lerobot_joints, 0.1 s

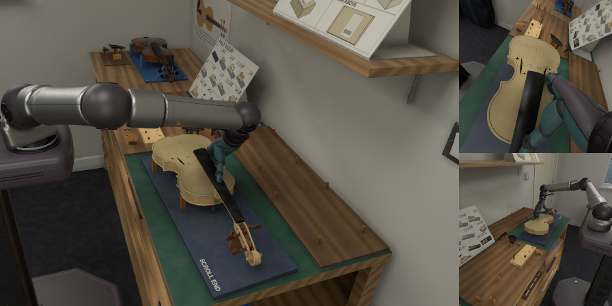R joints 58 72 68 71 -37 82 -75, 525 -167 118, -25 -15 -96, 16 97 -20, 96, tips 16 -37 105, 21 129 107, 3 129 109, -13 131 104, -31 125 84. Torso joints 708. Base. Camera 160 -1067 775, 36 78 -52, 92 -37 8
{"j1.pos": 58.2, "j2.pos": 71.7, "j3.pos": 68.4, "j4.pos": 70.6, "j5.pos": -36.8, "j6.pos": 81.9, "j7.pos": -74.6, "grip.pos": 100, "thumb_x.pos": 15.8, "thumb_y.pos": -37.4, "thumb_z.pos": 105.1, "index_x.pos": 20.6, "index_y.pos": 129.4, "index_z.pos": 107.0, "middle_x.pos": 3.2, "middle_y.pos": 128.6, "middle_z.pos": 108.9, "ring_x.pos": -12.8, "ring_y.pos": 130.8, "ring_z.pos": 104.0, "little_x.pos": -31.0, "little_y.pos": 124.7, "little_z.pos": 83.8, "t1.pos": 707.6, "forward.pos": 0.0, "left.pos": 0.0, "turn_left.pos": 0.0}

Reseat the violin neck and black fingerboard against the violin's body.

{"j1.pos": 57.8, "j2.pos": 73.1, "j3.pos": 67.8, "j4.pos": 70.2, "j5.pos": -36.6, "j6.pos": 81.8, "j7.pos": -75.1, "grip.pos": 100, "thumb_x.pos": 7.5, "thumb_y.pos": -30.8, "thumb_z.pos": 110.4, "index_x.pos": 20.6, "index_y.pos": 129.5, "index_z.pos": 106.9, "middle_x.pos": 1.4, "middle_y.pos": 129.1, "middle_z.pos": 110.5, "ring_x.pos": -12.7, "ring_y.pos": 130.9, "ring_z.pos": 103.9, "little_x.pos": -31.0, "little_y.pos": 124.8, "little_z.pos": 83.7, "t1.pos": 706.7, "forward.pos": 0.0, "left.pos": 0.1, "turn_left.pos": 0.0}
